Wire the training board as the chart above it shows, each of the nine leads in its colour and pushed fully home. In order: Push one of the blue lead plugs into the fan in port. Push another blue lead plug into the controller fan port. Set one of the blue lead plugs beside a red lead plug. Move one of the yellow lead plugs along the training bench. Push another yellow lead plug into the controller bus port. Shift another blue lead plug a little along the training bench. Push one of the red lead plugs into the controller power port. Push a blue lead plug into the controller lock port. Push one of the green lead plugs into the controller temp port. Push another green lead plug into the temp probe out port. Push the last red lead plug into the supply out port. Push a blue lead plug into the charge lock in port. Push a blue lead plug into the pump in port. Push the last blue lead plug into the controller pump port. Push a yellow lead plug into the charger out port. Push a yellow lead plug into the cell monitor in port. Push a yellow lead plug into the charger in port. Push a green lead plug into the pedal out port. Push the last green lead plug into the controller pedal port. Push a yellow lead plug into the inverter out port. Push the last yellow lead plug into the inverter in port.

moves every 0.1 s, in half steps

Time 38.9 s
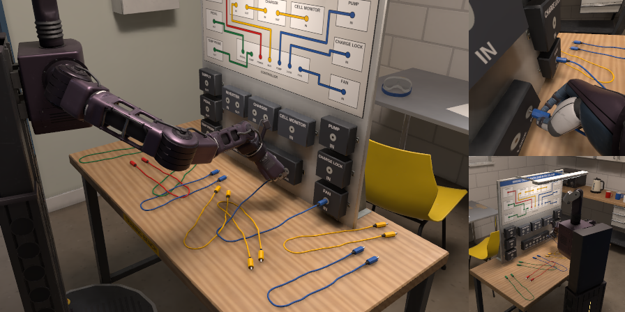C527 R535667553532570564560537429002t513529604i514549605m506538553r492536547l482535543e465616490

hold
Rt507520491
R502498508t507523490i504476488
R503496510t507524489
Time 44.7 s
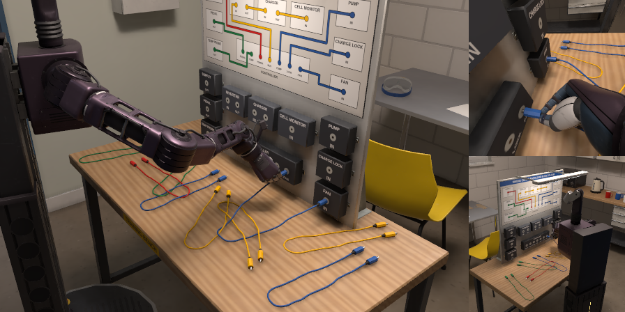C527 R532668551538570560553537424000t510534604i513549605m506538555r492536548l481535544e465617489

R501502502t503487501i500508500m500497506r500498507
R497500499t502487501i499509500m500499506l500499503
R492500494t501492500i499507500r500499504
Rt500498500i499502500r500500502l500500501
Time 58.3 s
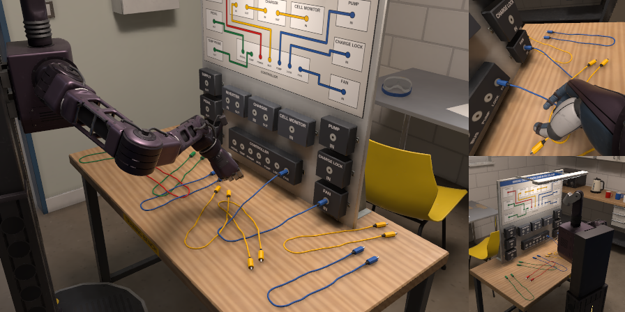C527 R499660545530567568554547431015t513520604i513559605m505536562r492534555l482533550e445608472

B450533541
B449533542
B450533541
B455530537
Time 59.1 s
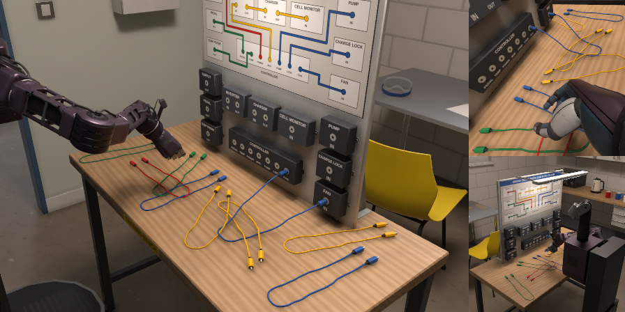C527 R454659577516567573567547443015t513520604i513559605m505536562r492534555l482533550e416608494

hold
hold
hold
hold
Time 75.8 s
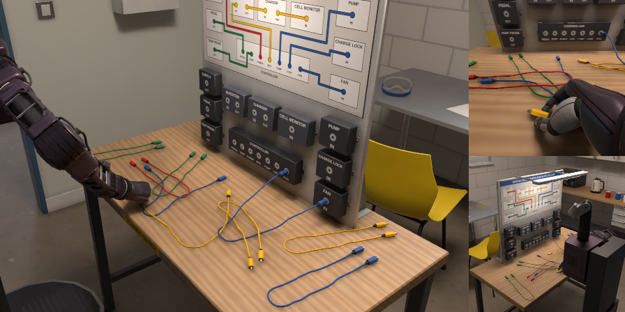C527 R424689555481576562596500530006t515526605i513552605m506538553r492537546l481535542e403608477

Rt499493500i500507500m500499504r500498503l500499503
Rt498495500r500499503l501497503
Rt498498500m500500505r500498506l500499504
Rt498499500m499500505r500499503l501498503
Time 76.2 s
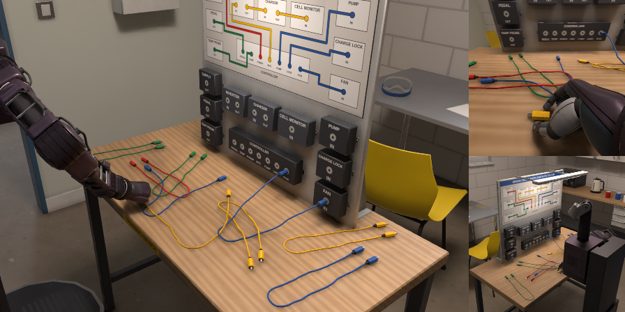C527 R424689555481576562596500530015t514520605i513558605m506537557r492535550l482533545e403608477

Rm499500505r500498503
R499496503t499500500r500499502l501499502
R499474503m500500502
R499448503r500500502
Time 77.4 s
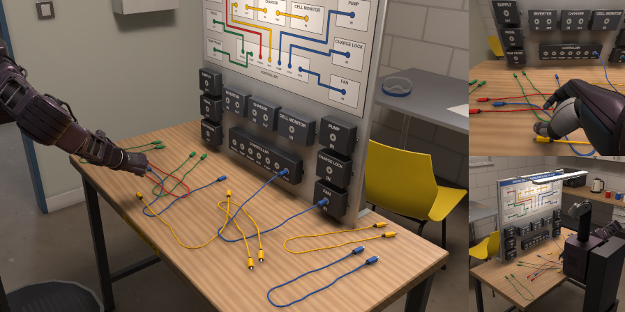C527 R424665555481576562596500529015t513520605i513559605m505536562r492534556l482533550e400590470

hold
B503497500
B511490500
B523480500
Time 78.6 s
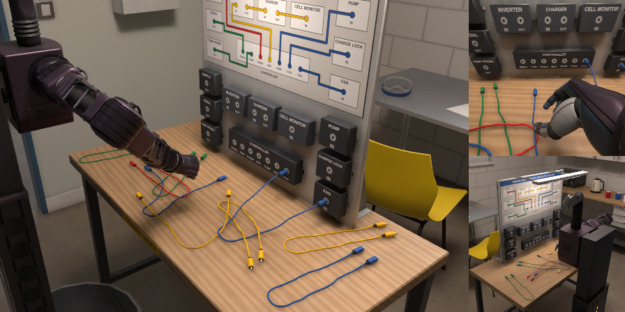C527 R462665553480576562595500530015t513520605i513559605m505536562r492534556l482533550e437590468

hold
hold
hold
hold
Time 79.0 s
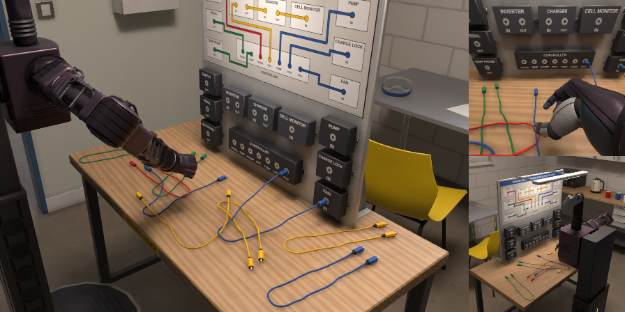C527 R461665553481576562595500530015t513520605i513559605m505536562r492534556l482533550e437590468

hold
hold
R526496496497508505500
R557494488495514512500
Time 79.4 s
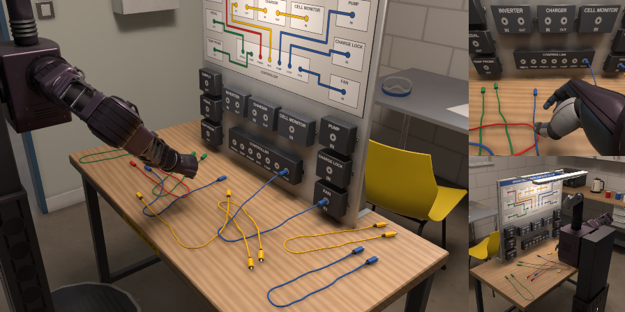C527 R463665552481576562596501528015t513520605i513559605m505536562r492534556l482533550e437590468

R581492483495520516500
R588490481495522518500
R595492481497526518500
R601496481497528518500
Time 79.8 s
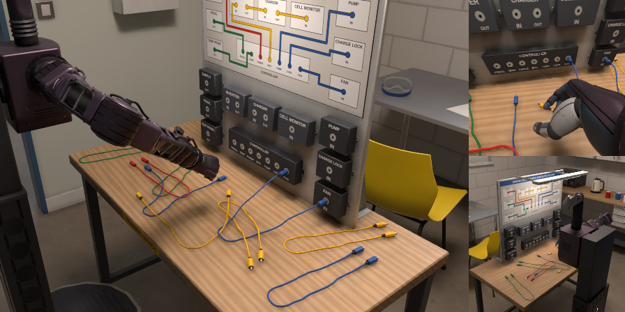C527 R480663548481576562598513514015t513520605i513559605m505536562r492534556l482533550e438591469

R591520484499526511500
R567558494499518498500
R539582503500510487500
R515580508499506484500
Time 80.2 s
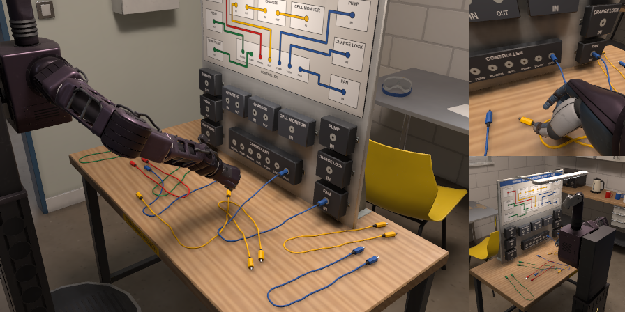C527 R495672547488576564599515501015t513520605i513559605m505536562r492534556l482533550e442601473

R500556508500502485500
R495530504
hold
hold
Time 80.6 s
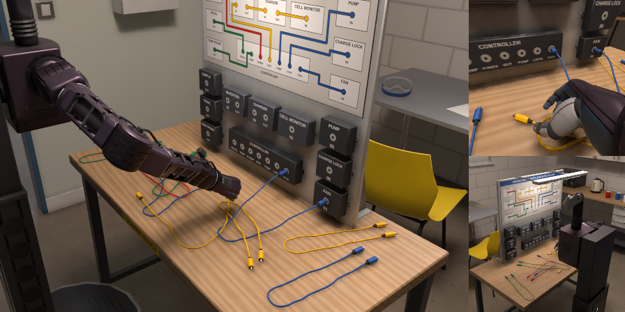C527 R495680547493576564600508500015t513520605i513559605m505536562r492534556l482533550e441608474

hold
hold
hold
R497500503
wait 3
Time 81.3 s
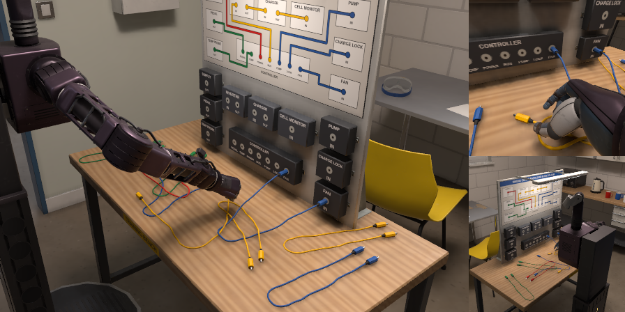C527 R495680548493576564600508500015t513520605i513559605m505536562r492534556l482533550e441608474

R499508517500500494500
R499518536499500490500
R499530551501500489500
R500536552501500489500
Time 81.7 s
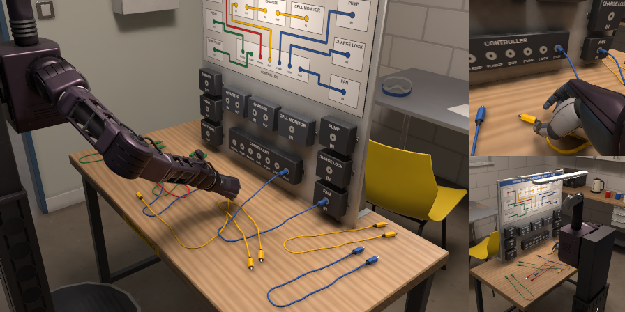C527 R495683553497577564600503501015t513520605i513559605m505536562r492534556l482533550e440615477

R498540540500500492500
R499534523
R499520509
R499508504
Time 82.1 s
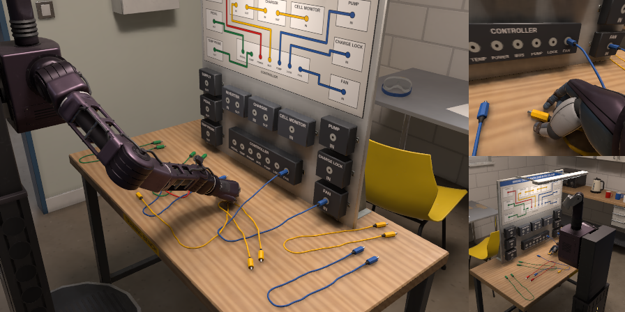C527 R495689558500577564600500501015t513520605i513559605m505536562r492534556l482533550e439624482

hold
hold
R498500501
hold
Rt500505500i500496500
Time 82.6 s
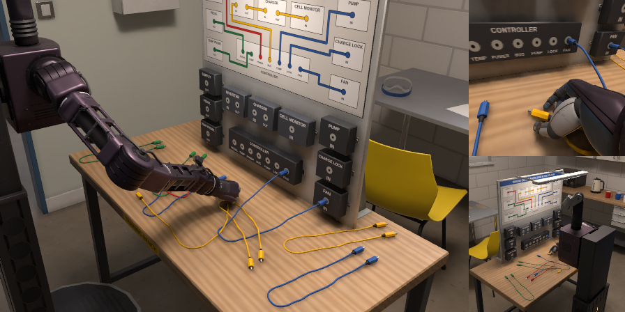C527 R495690559500577564600500501015t513520605i513559605m505536562r492534556l482533550e439624482

hold
Rt499505500i499496500
Rt499505500i500495500
Rt499505500i500495500
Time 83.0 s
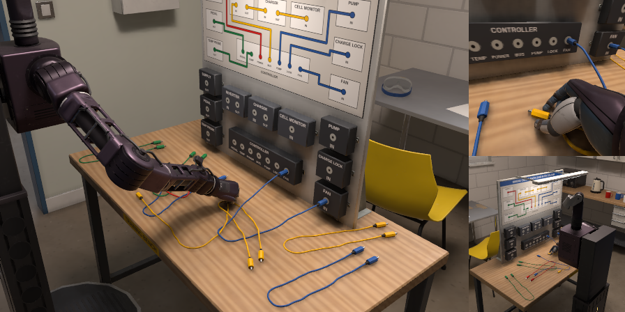C527 R495690559500577564600500501008t513525605i513555605m505536562r492534556l482533550e439624482

Rt499506500i500495500
Rt499506500i500495500
Rt500506498i501495498
Rt500515494i502486494m500500498r500500498l500500498
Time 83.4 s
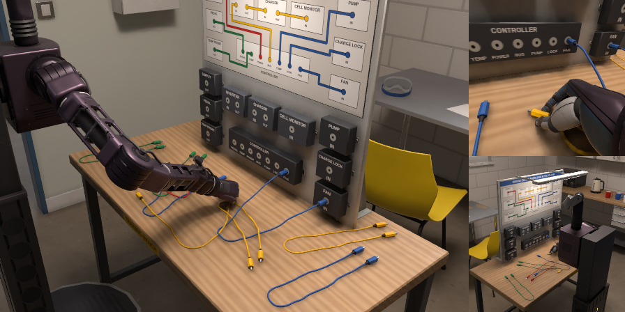C527 R495690559500577564600500501003t513528606i513551606m505536562r492534556l482533550e439624482

Rt501521491i504480491m500500497
Rt500514495i502488496r500500497l501500498
Rt500510496i502490497m500500497l501500498
Rr500500498
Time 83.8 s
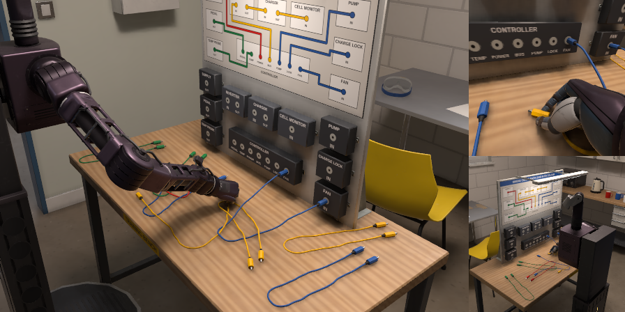C527 R495690559500577564600500501002t513529605i513551605m505537559r492534553l483533547e439624482

R499496503m500500497r500500498l500500498
R498492501r500500498l500500498
R498484501
R497476499m500500498r499500498l500500498
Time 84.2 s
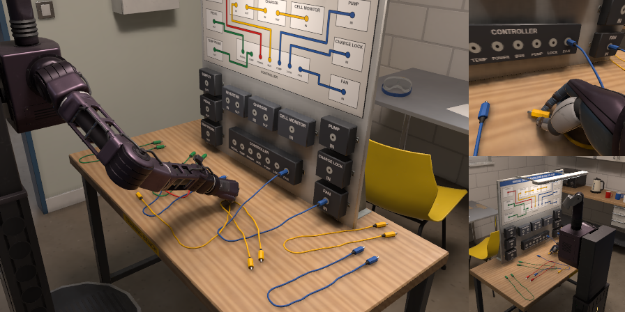C527 R495689559500577564600500500002t513529604i514550605m505537556r492534550l483533545e439623481

R496460499
R496442499499500504500t502510497m500500498r500501498l500501499
R496416499500500513500
R495398497500502521500t502513496i502488495m500501498l500501499
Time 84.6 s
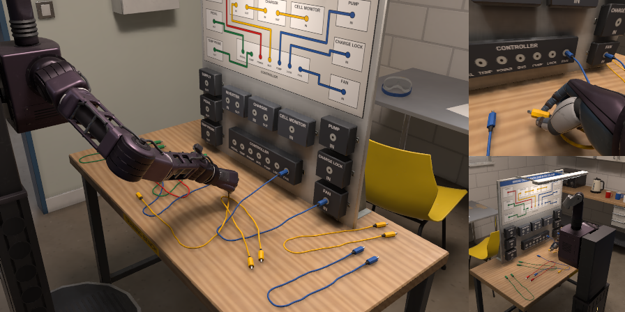C527 R494678558497577564600503500002t513529604i514550605m505537554r492535548l482534544e441615478

R492394496501514529500t501512497i501489496r500501499
R489408499502526535500t501514495i501487495l500501499
R487442504504542532500t502517494i502485494
R486476509506552525500t502519493i503483493r499501499
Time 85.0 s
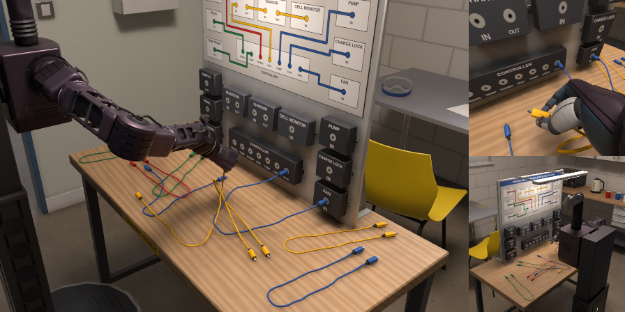C527 R493661558492575566597521488002t513529604i513550605m505538553r492535548l482535543e443602475

R487496510506560519500t503521491i504480491
R487500510508562518500t503523490i504478490e510526520
R488498510509560516500e512528524
R492500513510560513500e515534533
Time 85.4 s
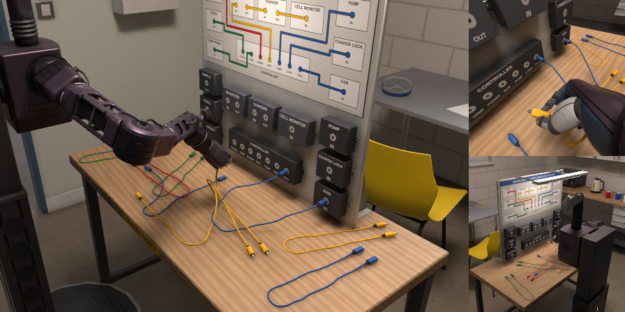C527 R491660559511571569578537450002t513530604i514550605m505538553r491536547l482535543e445607479

R506510525507558510500e517554549
R527520540504550505500
R553530557497532499500
R570532564492514494500
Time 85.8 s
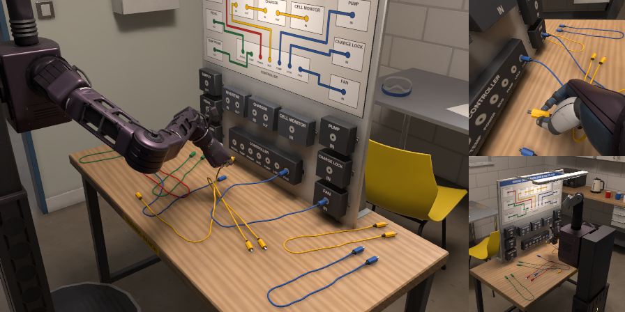C527 R496663566530570565556542429002t513530604i514550605m505538553r491536547l482535543e449619491

R570528558492504494500
R556518545494500495500
R531508526t505522491
hold
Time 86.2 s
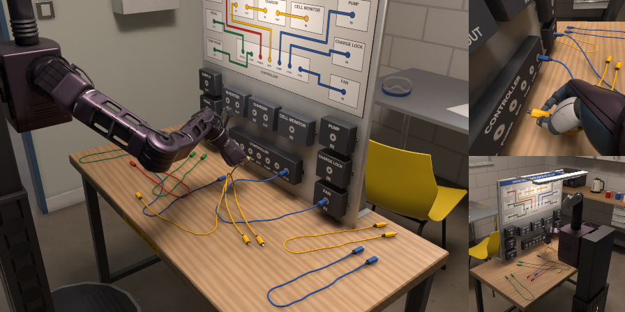C527 R507667575533571562556538426002t512530604i514550605m505538553r491536547l482535543e452625505

Rt504519493i502481492
R497498499499500498500t503512496i501488496
Rt503509497i498489496
Rt504509497
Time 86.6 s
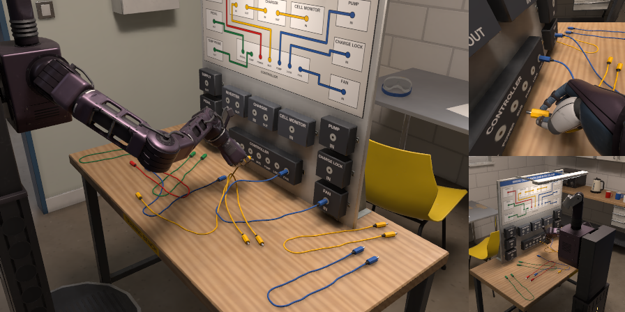C527 R508668575534571561556537426002t513529604i515551605m505538553r491536547l482535543e452625505

Ri500489496
Ri502490497
hold
hold
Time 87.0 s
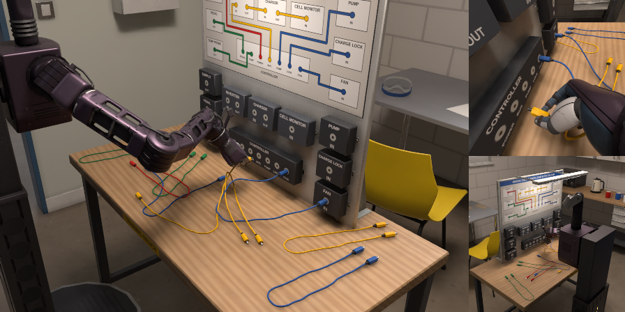C527 R508668575534571561556537426003t516529604i513551605m505538553r491536547l482535543e452625505

hold
hold
R517500514497492505500t500510497i501489496
R532500523494484508500
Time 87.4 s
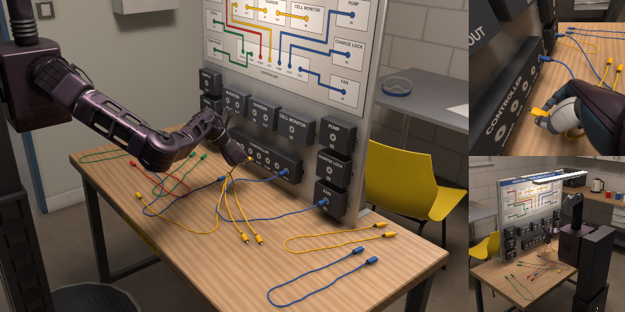C527 R509668576532572562557537427003t516529604i513551605m505538553r491536547l482535543e452625506

R528498523495486506500
Rt500512496i502487496
Rt500510497i501490497
hold
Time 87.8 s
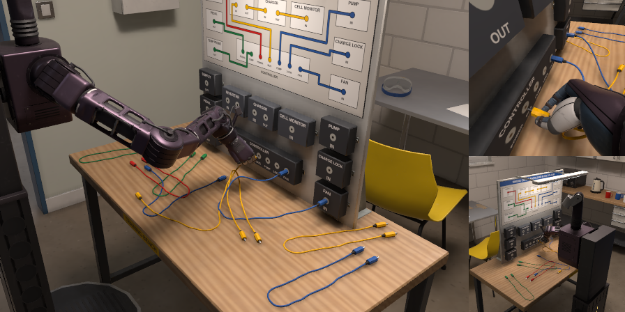C527 R512668578526574562561537430003t515529604i513551605m505538553r491536547l482535543e453624509

Ri502489496
hold
hold
hold
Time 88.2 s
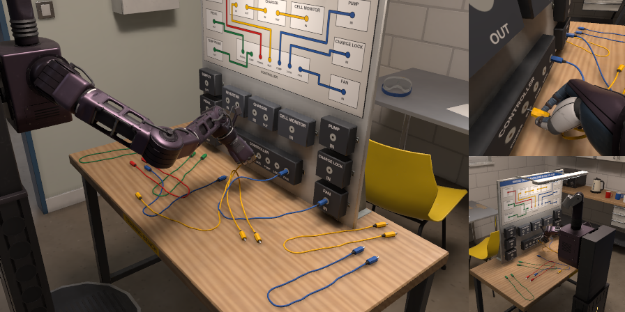C527 R512668578526574562561537430003t514529605i513550605m505538553r491536547l482535543e453624509

R498498501
R501498502
R504498505
R507498508
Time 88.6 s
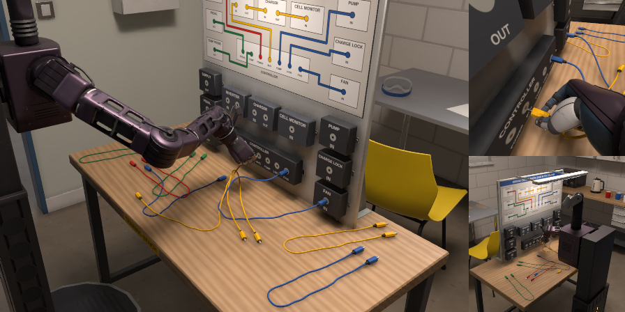C527 R513668579526574562561537430003t514529605i513550605m505538553r491536547l482535543e454624509

R507498508
R506498506
R503498503
R501496504500500500500t501513496i502487495
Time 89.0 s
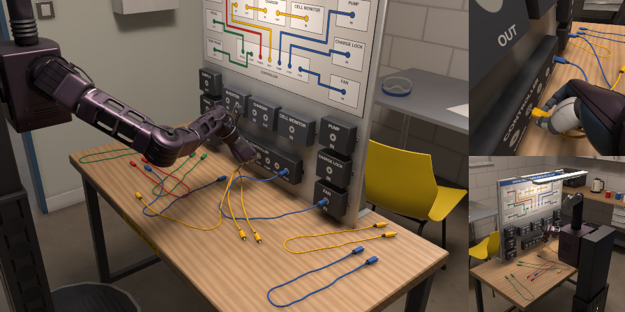C527 R514668579526574562561537430003t514529605i513550605m505538553r491536547l482535543e454625511

R502496506t502515495i503485494e505492503
Rt502517494i503483493
Rt503519492i504481491
Rt503521491i504478490
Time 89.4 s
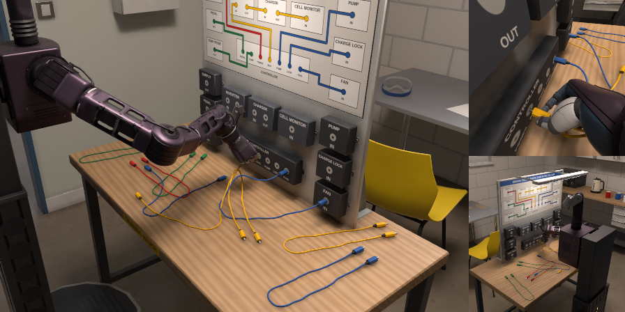C527 R514668580526574562560537430002t513529604i513550605m505538553r491536547l482535543e455624511

Rt503522491
hold
Rt503523489i505476488
R503496510t503525488i505474487
R506494513
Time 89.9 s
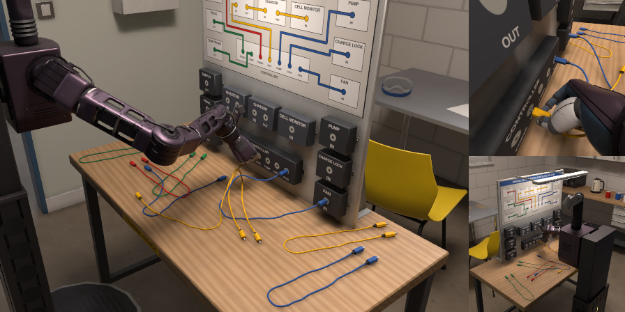C527 R515667580526574561560537429001t513530604i513551605m505538553r491536547l482535543e455624512

R507494517
R508496518
R506496519
hold
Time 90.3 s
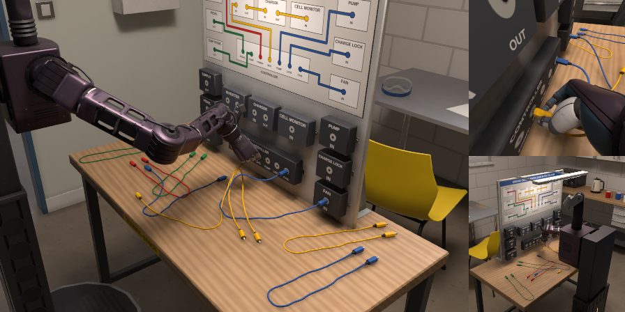C527 R515667581526575561560537429001t511531604i513551605m505538553r491536547l482535543e455624513

Rt506523489
R504498513
hold
R503498510t504513495i503484494
R501500504t500501500i500498500
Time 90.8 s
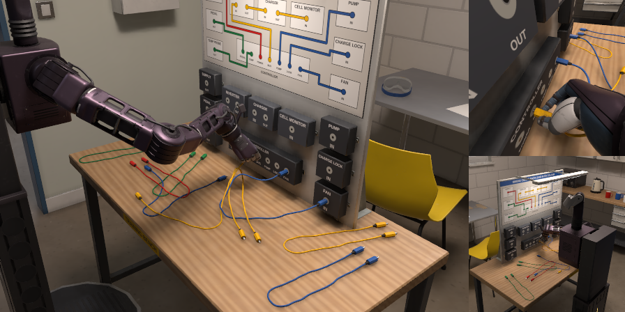C527 R515667581526575561560537429001t511531604i513552605m505538553r491536547l482535543e455624513

R500502500502500499500t500498500i500502500
R500506500500506500500t500496500i500503500
R489508493500512500500t501493500i500504499m500500502r500500501l500500501
R473504479500514500500t501492500m500499504r500499504l500499503
